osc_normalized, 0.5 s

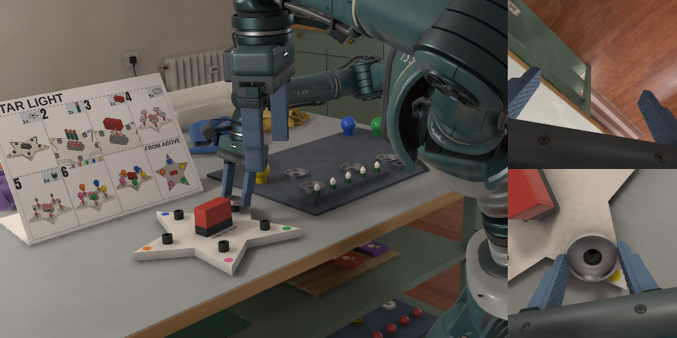R 482 -211 50, 14 20 -97, 81 -58 0, 54. L 268 318 329, 0 0 -100, 0 100 0, 110. Base. Camera 71 1070 562, 26 -91 -32, -96 -26 -5

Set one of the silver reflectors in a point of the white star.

[0.015, 0.024, -0.013, 0.000, 0.000, 0.000, 0.19, 0.000, 0.000, 0.000, 0.000, 0.000, 0.000, -1.00, 0.000, 0.000, 0.000]
